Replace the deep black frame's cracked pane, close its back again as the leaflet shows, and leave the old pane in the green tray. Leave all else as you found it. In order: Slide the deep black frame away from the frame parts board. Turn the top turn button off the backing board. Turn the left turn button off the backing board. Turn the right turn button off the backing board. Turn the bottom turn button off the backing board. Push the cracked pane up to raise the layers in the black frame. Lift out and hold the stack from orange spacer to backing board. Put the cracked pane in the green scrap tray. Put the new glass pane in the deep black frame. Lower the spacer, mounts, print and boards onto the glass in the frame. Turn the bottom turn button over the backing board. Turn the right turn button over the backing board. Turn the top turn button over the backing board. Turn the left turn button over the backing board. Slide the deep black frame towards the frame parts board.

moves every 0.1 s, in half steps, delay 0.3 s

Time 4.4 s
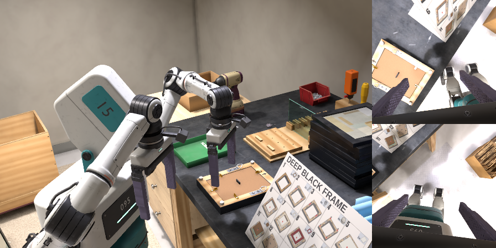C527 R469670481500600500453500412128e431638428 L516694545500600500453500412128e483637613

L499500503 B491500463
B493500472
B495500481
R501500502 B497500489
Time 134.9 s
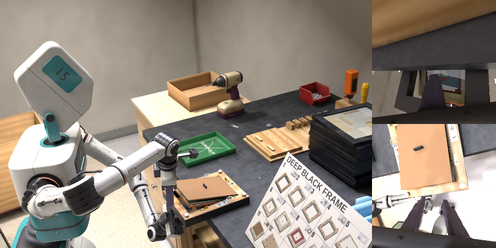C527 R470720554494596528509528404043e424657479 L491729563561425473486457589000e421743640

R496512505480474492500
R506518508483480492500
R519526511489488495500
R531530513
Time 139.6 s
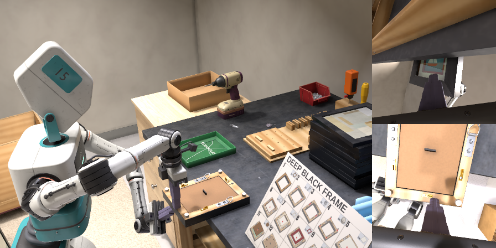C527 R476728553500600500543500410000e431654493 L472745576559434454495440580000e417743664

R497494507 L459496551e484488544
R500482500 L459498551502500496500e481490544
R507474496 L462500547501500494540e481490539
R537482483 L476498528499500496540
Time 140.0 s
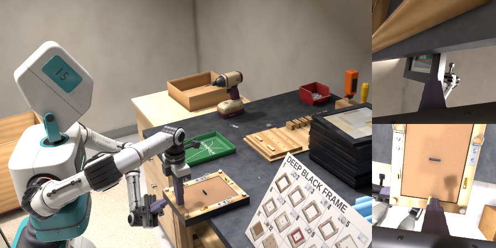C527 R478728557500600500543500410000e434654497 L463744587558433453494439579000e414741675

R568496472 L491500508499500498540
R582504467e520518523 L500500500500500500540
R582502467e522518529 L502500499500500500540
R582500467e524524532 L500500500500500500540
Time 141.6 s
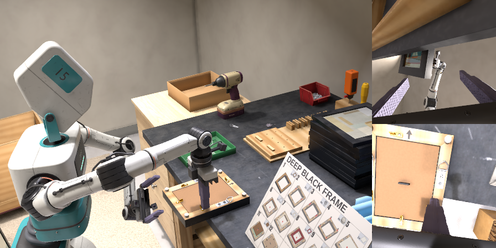C527 R499728550500600500543500410000e440660504 L455744597556432452492439579128e410739684

R537494569504498488500
R543500582506500487500
R541500583506500487500
R541500583506500487500
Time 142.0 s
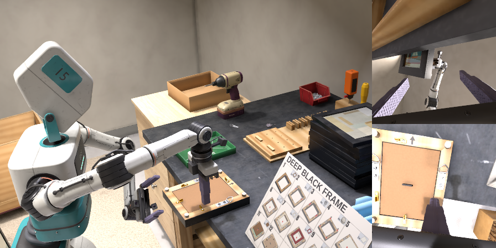C527 R501724553502600501543500410000e440659507 L455744597556432452492439579128e410739684

R543500582507500486500e509510571
R545500583506500484500
R543498582506500484500
R540500582506500487500
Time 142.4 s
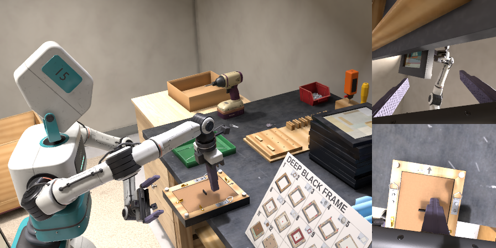C527 R510724571511599505543499410000e444662522 L455744597556432453492439579128e410739684

R541500576506500487500
R525512548503500491500
R507524514
R492518488
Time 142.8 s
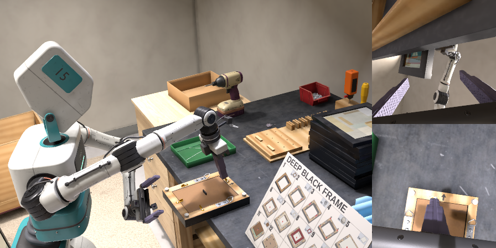C527 R520724591522597510543499410000e444670546 L455744597556432453492439579128e410739684

R479506480
R482498476502500499500
R492498474
R499500481
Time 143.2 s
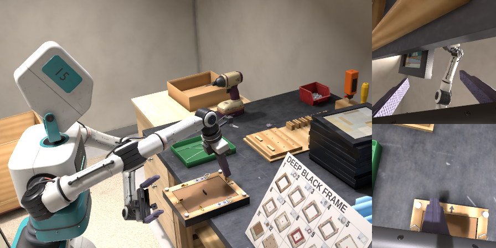C527 R522728595525596510543499410000e444670543 L455744597556432453492439579128e410739684

R502496492
R500486500
R492474503
R460480501497500507500
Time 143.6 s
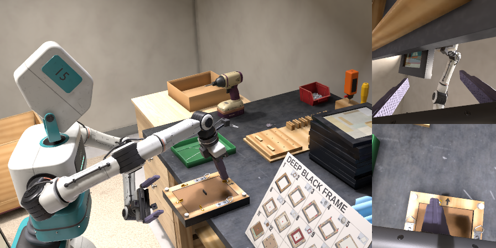C527 R519727590526596511543499410000e445666534 L455744597556432452492439579128e410739684

R420496496494500513500
R402502493492500517500e484460465
R397502494492500517500e484464472
R397504494493500519500e485472474
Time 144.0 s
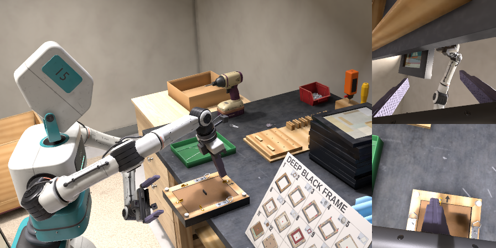C527 R516724590524597510543499410000e444663533 L455744597556432453492439579128e410739684

R399504493493500519500e487476477
R399504493493500519500e489480481
R403504495493500519500e490484485
R437514496494500513500
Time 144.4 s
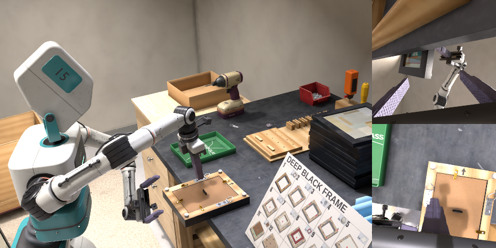C527 R494724589512599505543499410000e440655525 L455744597556432453492439579128e410739684

R478524496
R506522487
R517508479
R522500483
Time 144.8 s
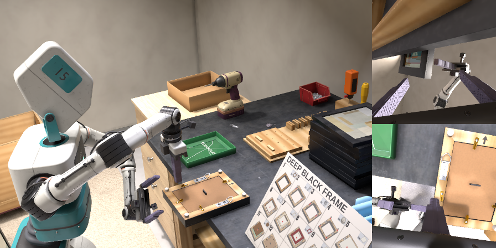C527 R475726587501600500543500410000e438651522 L455744597556432453492439579128e410739684

R524500493
R519500499
R508496502
R500484500
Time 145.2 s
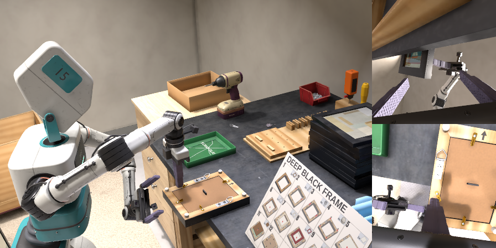C527 R478728584500600500543500410000e439654520 L455744597556432452492439579128e410739684

R499474498501500497500
R505476497507500488500
R513486494511500476500
R517490493513500469500e473472448
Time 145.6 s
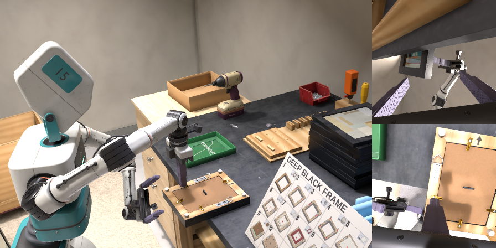C527 R480727584500600500543500410000e439654521 L455744597556432453492439579128e410739684

R518490495515500468500
R517488493516500470500
R517488493514500471500
R517488493513500469500
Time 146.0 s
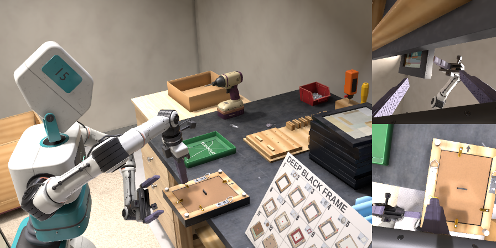C527 R482723583515599507543500410000e435649513 L455744597556432452492439579128e410739684

R516488494514500471500
R509492496509500482500
R503498498503500493500
hold
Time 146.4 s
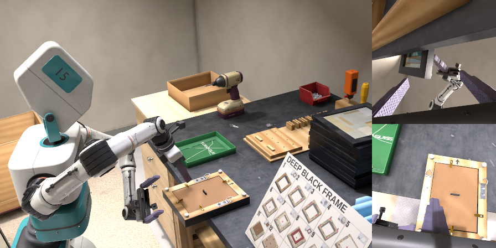C527 R486721581538591517543500410000e430646502 L455744597556432452492439579128e410739684

hold
R470504462497500507534e481496467
R440510425495500511540e463500433
R427510409494500513540e454508420
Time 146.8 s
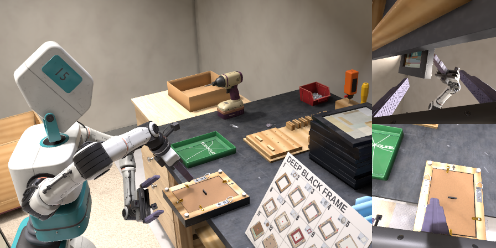C527 R487720581545586521543500410000e428645499 L455744597556432453492439579128e410739684

R430514412493500514540e456514426
R441522429493500514540
R456532448493500512540
R473546470494500509540
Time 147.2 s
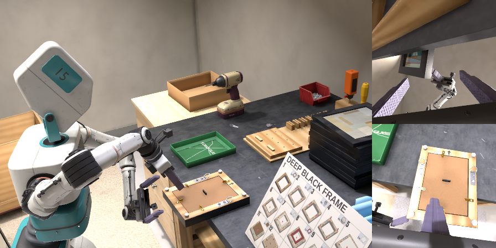C527 R477721568540590519543500410000e421646487 L455744597556432452492439579128e410739684

R492552491497500507532
R527534511
R555510526499502503500e537494545
R571498534
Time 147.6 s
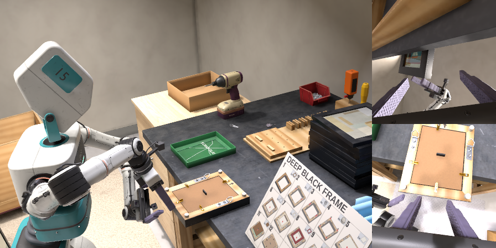C527 R467728556533593515543500410073e417650478 L455744597556432452492439579128e410739684

R578498537499502498500
R580498538501502497500
R580498538
R578496537501502497500
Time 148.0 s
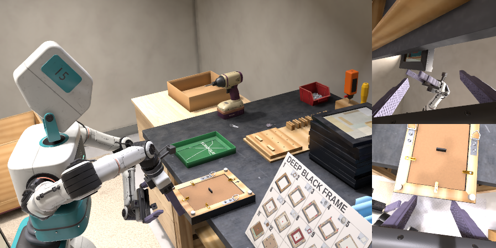C527 R476732560530594514542500409084e424650485 L455744597556432453492439579128e410739683

R572496536501504497500e531510554
R554498527e519506540
R533498514e509504521
hold
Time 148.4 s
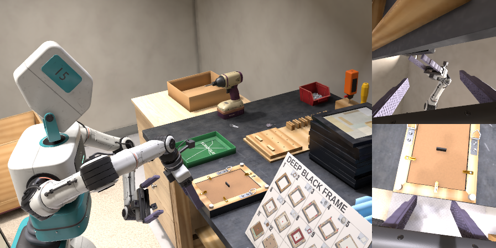C527 R492733568530594513541500409084e433653496 L455744597556432453492439579128e410739683

R509496503
hold
hold
R489460495504500492540
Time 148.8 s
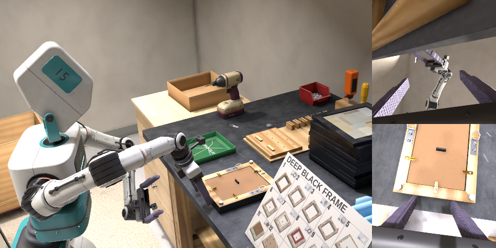C527 R499733571530594513540500408084e436654502 L455744597556432453492439579128e410739684

R475424488507500486540
R472408487507500486540
R482416491505500489540e461468473
R492450496503500493540
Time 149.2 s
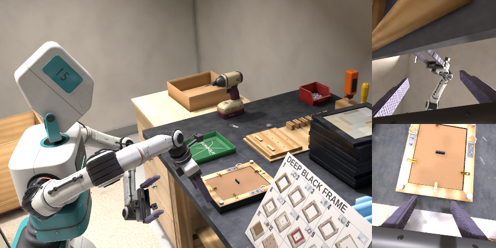C527 R497724570536592516540500408084e431651497 L455744597556432453492439579128e410739684

R497484499501500497523
hold
hold
hold
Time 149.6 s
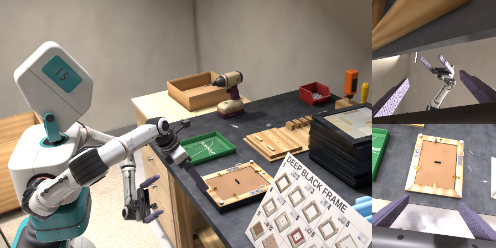C527 R494713569541589518540500408124e426647493 L455744597556432453492439579128e410739684

hold
hold
hold
hold
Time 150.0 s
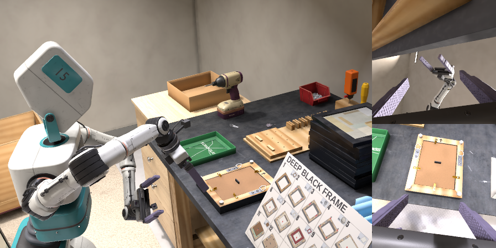C527 R494713569541589518540500408128e426647493 L455744597556432453492439579128e410739684

hold
hold
hold
hold
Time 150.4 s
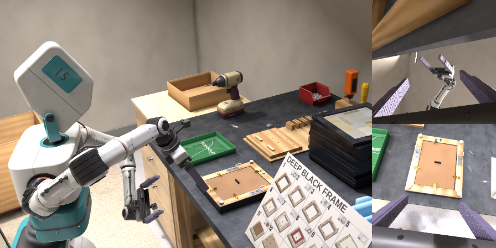C527 R494713569541589518540500408128e426647493 L455744597556432453492439579128e410739684

hold
hold
hold
hold
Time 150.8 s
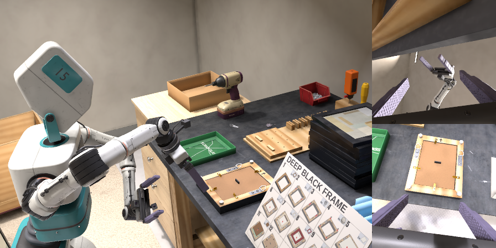C527 R494713569541589518540500408128e426647493 L455744597556432453492439579128e410739684

done
